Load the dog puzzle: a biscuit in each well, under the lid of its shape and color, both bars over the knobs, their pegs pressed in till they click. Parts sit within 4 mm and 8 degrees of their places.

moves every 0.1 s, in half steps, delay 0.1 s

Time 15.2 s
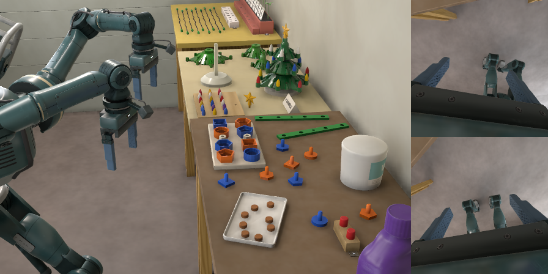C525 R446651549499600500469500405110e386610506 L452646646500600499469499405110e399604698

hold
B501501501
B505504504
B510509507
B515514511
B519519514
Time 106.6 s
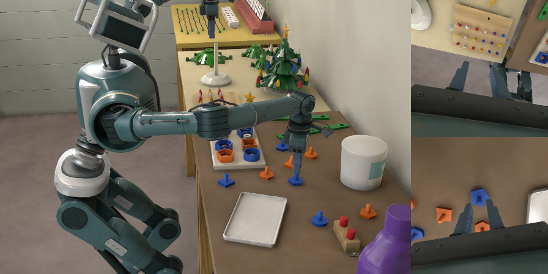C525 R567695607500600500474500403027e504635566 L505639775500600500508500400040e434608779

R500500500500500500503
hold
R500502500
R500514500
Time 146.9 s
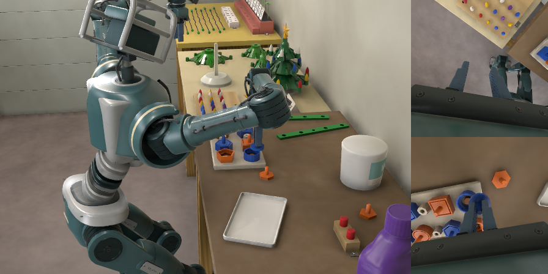C525 R538686632500600499510499401012e539622558 L473639765500600500543500410040e405608743

R492528518
R497514504500500500500
R500504500
hold
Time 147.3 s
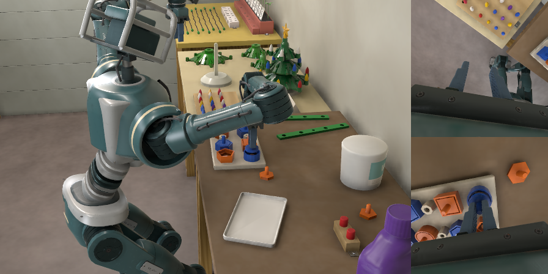C525 R535691638500600499510499401012e541623564 L473639765500600500543500410040e405608743

R500500500
R500504500501500502500
R502512499
R503518501
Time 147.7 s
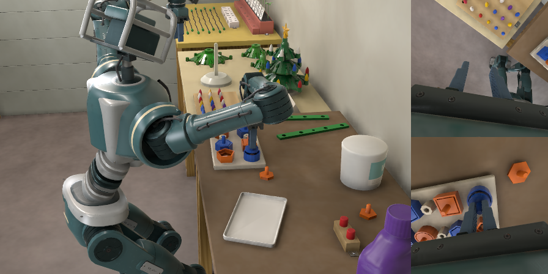C525 R535692638500600499510499401012e541623564 L473639765500600500543499410040e405608743

R500520500
R500516500500500500513
hold
hold
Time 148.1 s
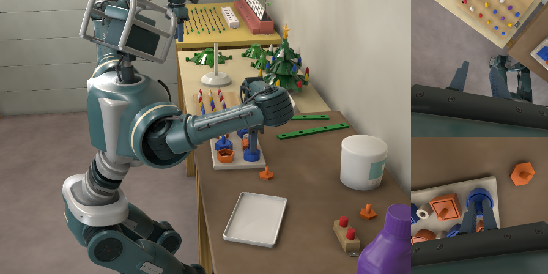C525 R536695638499600499510499401017e542625565 L473639765500600500543499410040e405608743

hold
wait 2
R500490500
R500470500
R510456490500502500504e489480483
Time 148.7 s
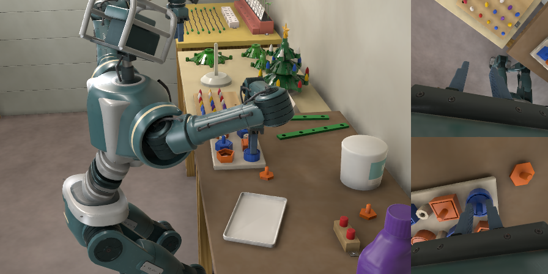C525 R536695638499600499510499401025e542625565 L473639765500600500543500410040e405608743

R530454471500504500500e485486463
R550464449500506500500e484498445
R562472433500508500500e483510434
R570480427500510500500e481514435
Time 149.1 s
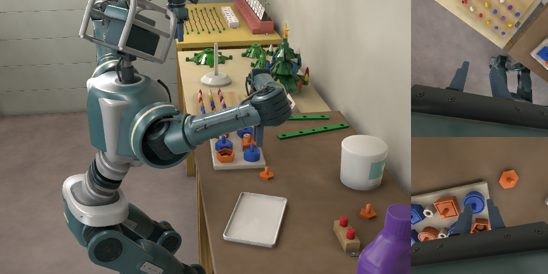C525 R541686633499600499507499400029e540623558 L473639765500600499543499410040e405608743

R572486423500510500500
R574490422499510498500
R574494422499510498500
R574496422499510498500
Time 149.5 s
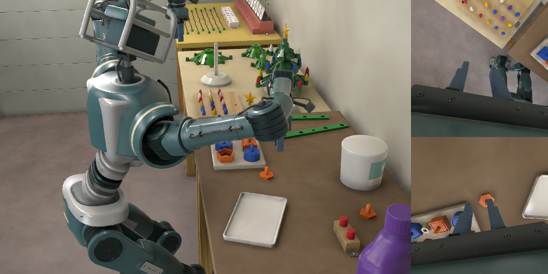C525 R556683617499600500500500400029e536627544 L473639765500600499543499410040e405608743

R574500422498510501500e485514467
R574502422498510501500
R574504422499510498500
R574506422499512498500
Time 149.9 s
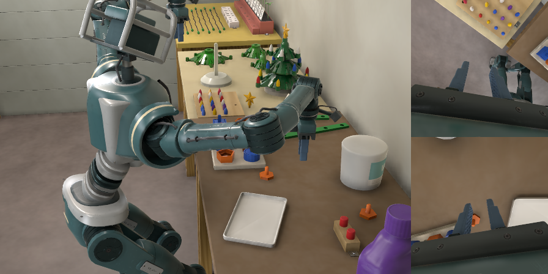C525 R572682601499600500493500400029e533631537 L473639765500600499543499410040e405608743

R574508422499512498500
R572510423499510498500
R572512423499510498500e503506501
R574514422500510500500e507502510
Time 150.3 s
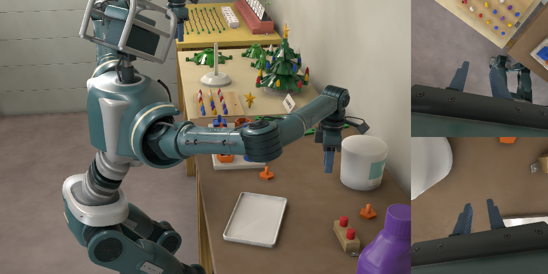C525 R587684585499600500486500401029e532634534 L473639765500600499543499410040e405608743

R575518424500510500500
R571524428499510498500
R563528435499508498500
R548532450499506498500
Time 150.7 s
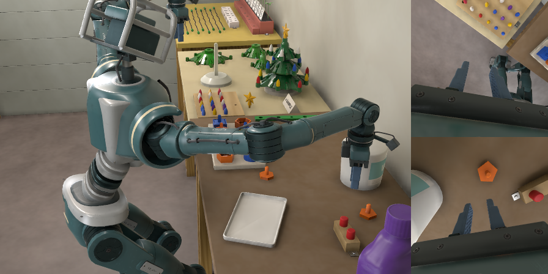C525 R602688570499600500478500402029e535636537 L473639765500600500543500410040e405608743

R530536471
R516530487
hold
hold
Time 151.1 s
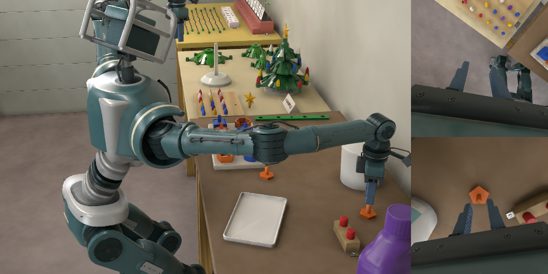C525 R609694562499600500476500403029e537639540 L473639765500600500543500410040e405608743

hold
hold
R501514502500502500500
R502528504
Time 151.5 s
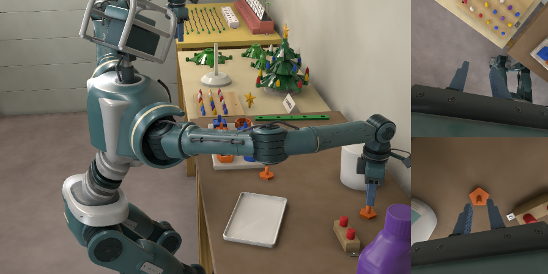C525 R610695562500600500476500403029e537639541 L473639765500600500543500410040e405608743

R501534502
R500530500
R500524500
R500518500
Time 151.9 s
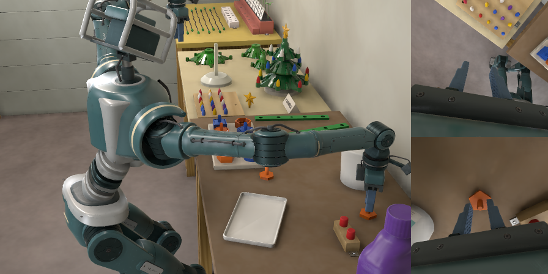C525 R610700562500600500475500403029e538641541 L473639765500600500543500410040e405608743

R500510500
hold
hold
R500500500500500500482
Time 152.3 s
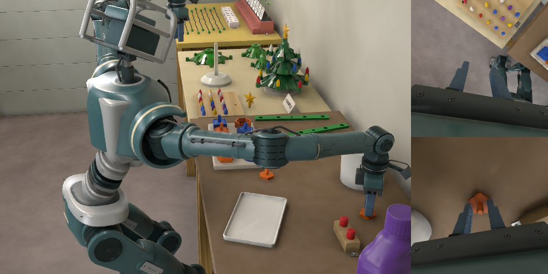C525 R610703562500600500475500403029e538642540 L473639765500600500543500410040e405608743

hold
hold
hold
R498496501500500500497
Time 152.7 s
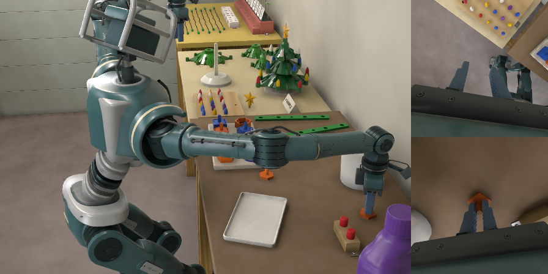C525 R610703562500600500475500403012e538642540 L473639765500600500543500410040e405608743

R492480506500498500500
R481462515500496500497
R462452534500490500500
R440452550500484500500e474476468
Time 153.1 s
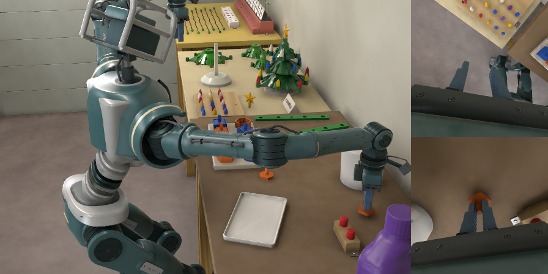C525 R608699564500600500476500403012e537641539 L473639765500600500543500410040e405608743

R426456560500480500500e470478466
R420462563501478502500
R418470564501478502500
R418474567501478502500
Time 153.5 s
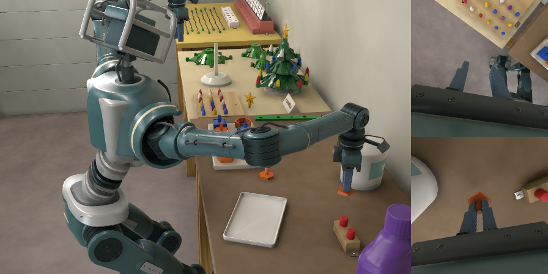C525 R594690575500600500489500401012e531637532 L473639765500600499543499410040e405608743

R418478567500478500500
R418480567501478502500
R418482567501478502500e497482504
R416486568499480503500
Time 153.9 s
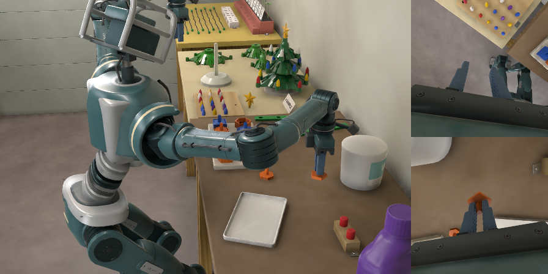C525 R577685588501600500505500400012e529636530 L473639765500600500543500410040e405608743

R417488569500480500500
R417490569501478502500
R416492568501478502500
R416494568501478502500
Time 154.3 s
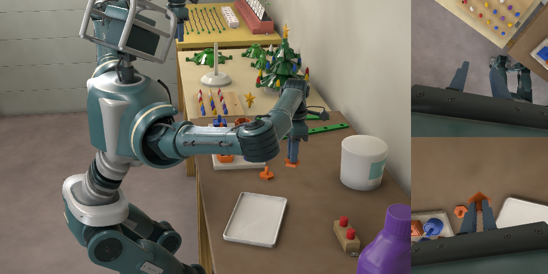C525 R560683602500600499520499402012e530632533 L473639765500600500543500410040e405608743

R417496569501480502500e517470541
R417498569501480502500e517464550
R416500568500478500500
R416504568500478500500
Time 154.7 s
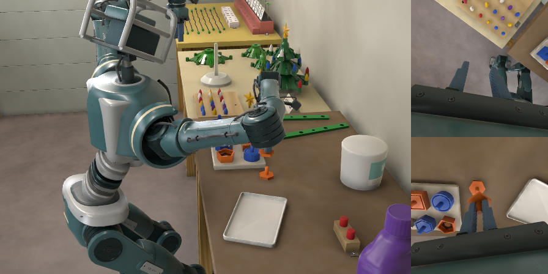C525 R542682615500600499534499406012e534626541 L473639765500600500543500410040e405608743

R418510567501480502500
R419516566501480502500e519472578
R426522560501480502500e515474578
R435528553500484500500
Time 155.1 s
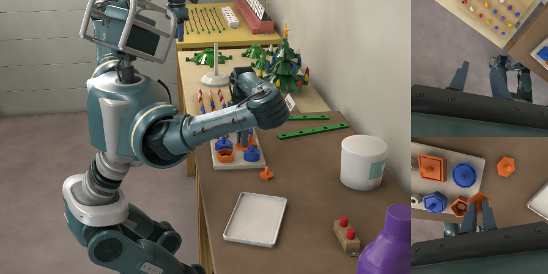C525 R525684629500600499548499412012e538620556 L473639765500600500543500410040e405608743

R456534537501490502500
R476534519501494502500
R492522506
R498508501
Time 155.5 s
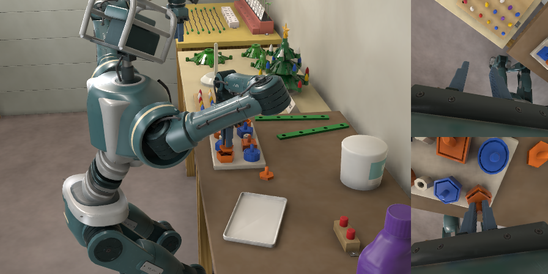C525 R515690637500600499555499417012e540619568 L473639765500600500543500410040e405608743

hold
R500500500
R500502500
R500508500502500499500
R499516498
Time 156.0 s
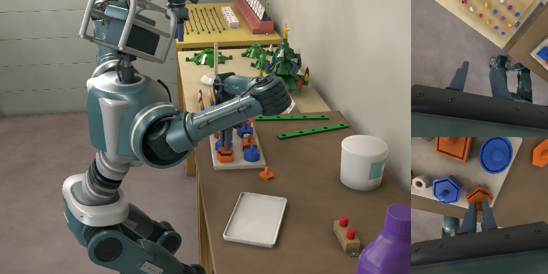C525 R514691637500600499556499417012e541620569 L473639765500600500543500410040e405608743

R499520498
R500520500500500500513
hold
hold
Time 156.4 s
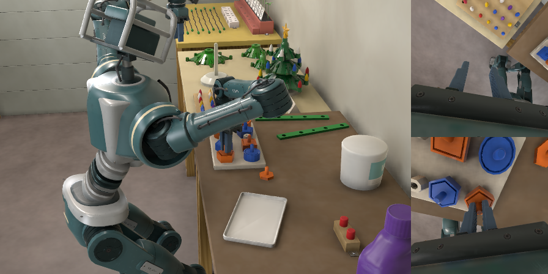C525 R514695637500600500556500417012e541621569 L473639765500600500543500410040e405608743

hold
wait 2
R502498499
R502482499
R504462498500500500504
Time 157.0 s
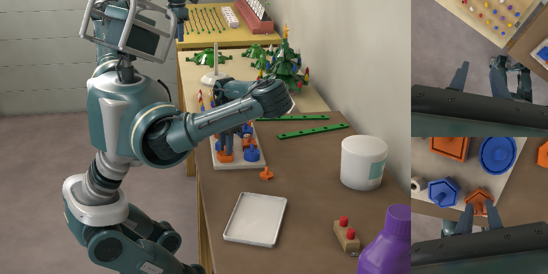C525 R514695637500600500556500417025e541621569 L473639765500600500543499410040e405608743

R520452487
R543458470500498500500e485494447
R566472454
R578488442500498500500
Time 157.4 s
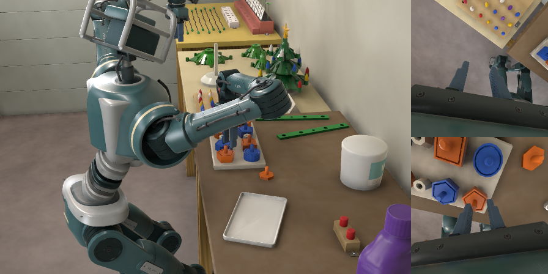C525 R519687634500600500556500417029e539620563 L473639765500600499543499410040e405608743

R585504439
R584514441497498499500
R576524446497498499500e488530452
R566534454
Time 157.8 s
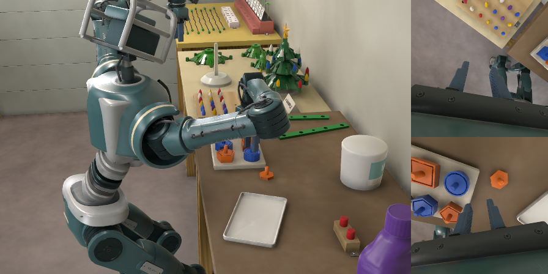C525 R535686622500600500557500418029e537627547 L473639765500600499543499410040e405608743

R543538470500498500500
R522538486
R507524496
R502508499
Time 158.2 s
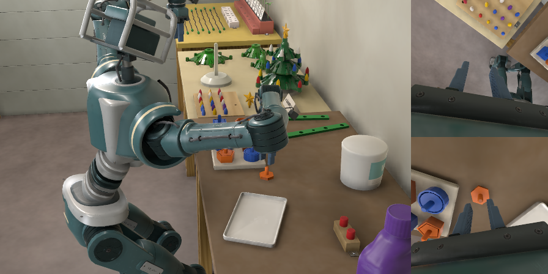C525 R545694616499600499558500419029e536632541 L473639765500600500543499410040e405608743

hold
hold
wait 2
R498514501
R498528501501500497500
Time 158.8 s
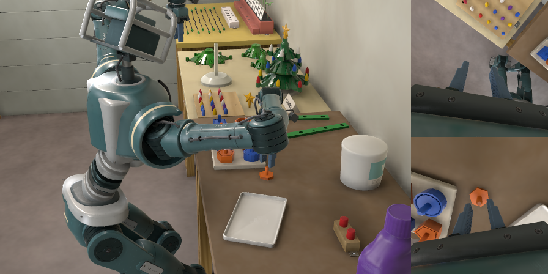C525 R545695615500600499558500419029e536632541 L473639765500600500543500410040e405608743

R500534500
R500528500500500500500
R500522500
R500518500
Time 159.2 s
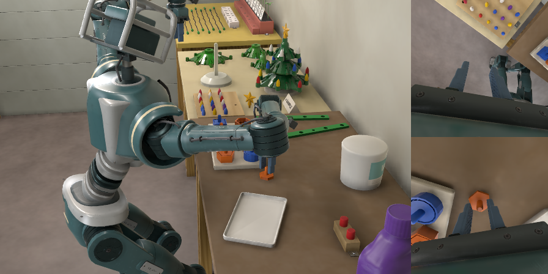C525 R545701616500600499558499419029e537635542 L473639765500600500543500410040e405608743

hold
R500504500
hold
R500500500500500500482
hold
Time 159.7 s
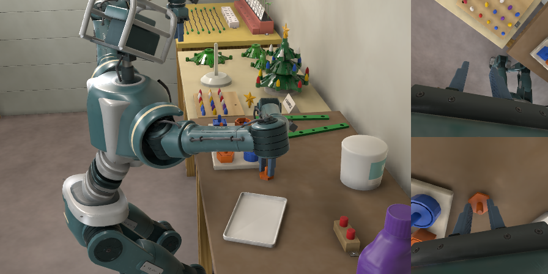C525 R545703616500600499558499419029e537636542 L473639765500600500543500410040e405608743

hold
hold
R500486504500500500497
R498464510500502500500e497478504
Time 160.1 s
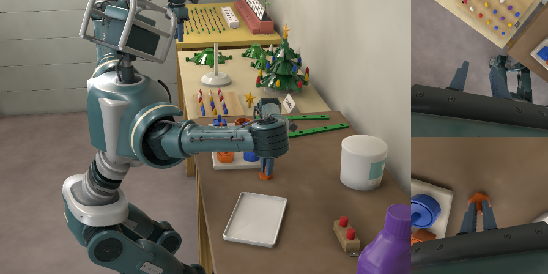C525 R545703616500600499558499419012e537636542 L473639765500600500543500410040e405608743

R497440524500506500497
R492424545500512500500
R490422566500516500500
R488428584500518500500
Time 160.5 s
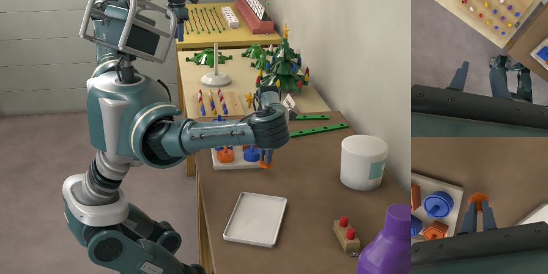C525 R544692621500600500555500416012e538630546 L473639765500600500543500410040e405608743

R486440593500518500500e512452591
R486452601500518500500e507454598
R485464603500516500500e503464603
R484472606500516500500e499474605
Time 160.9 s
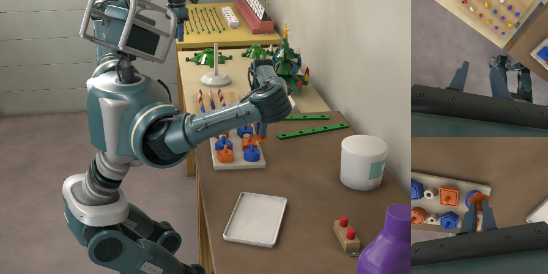C525 R542679639500600499543499410011e540620564 L473639765500600500543500410040e405608743

R485482608501518502500e496482607
R484490610503518501500
R484500610502518499500
R484508610502516499500
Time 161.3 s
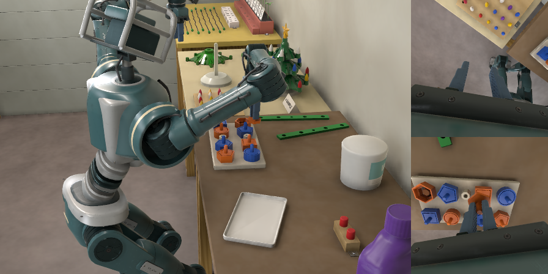C525 R538675661500600499532499405011e539616587 L473639765500600500543500410040e405608743

R485518608500516500500
R486528605500518500500
R486540598502518499500e468528597
R489552585502516499500e468534585
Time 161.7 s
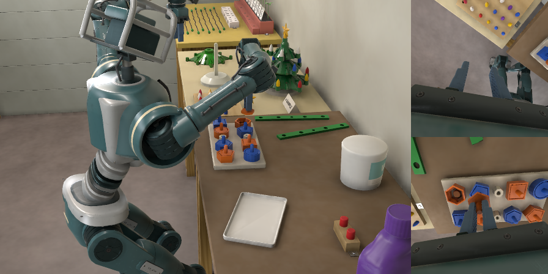C525 R534678684499600499520499402011e534620609 L473639765500600500543500410040e405608743

R493556563502512499500
R498554535
R502538512
R502518504
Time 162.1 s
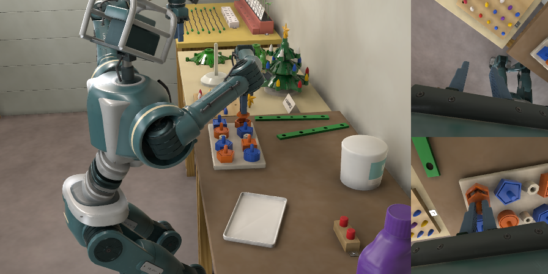C525 R532689698499600499511499401011e529627623 L473639765500600500543500410040e405608743

R502504499
hold
hold
R500500500
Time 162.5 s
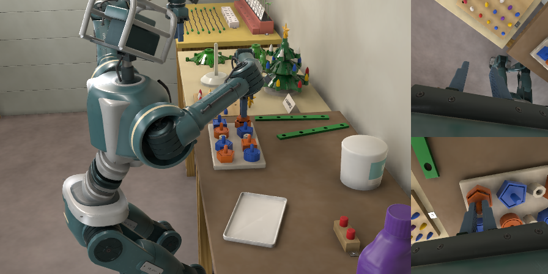C525 R532691698499600500511500401011e529628623 L473639765500600500543500410040e405608743

R500502500
R498508501499502498500
R498518501
R498522501
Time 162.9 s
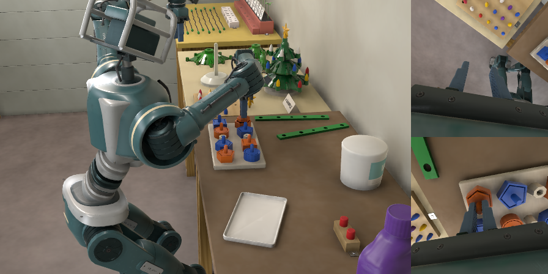C525 R532692698500600499511499401011e529628623 L473639765500600500543500410040e405608743

R500520500500500500513
R499512498
hold
hold
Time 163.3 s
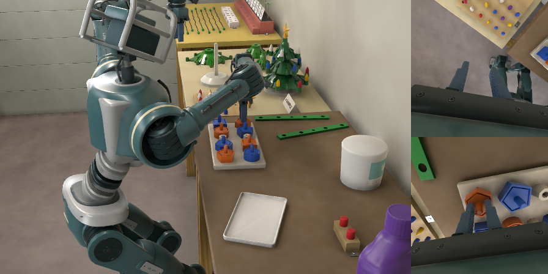C525 R532696698500600499511499401025e530630624 L473639765500600500543499410040e405608743

hold
hold
R500480500
R505460497500500500520
R520448482500504500500
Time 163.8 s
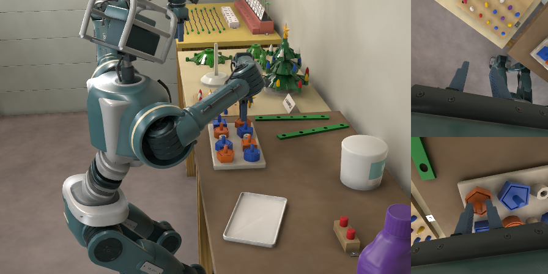C525 R532693698500600499511499401025e530629624 L473639765500600499543499410040e405608743

R539452463500510500500
R558456444500514500500
R570462436500518500500
R574468431500520500500e523480438
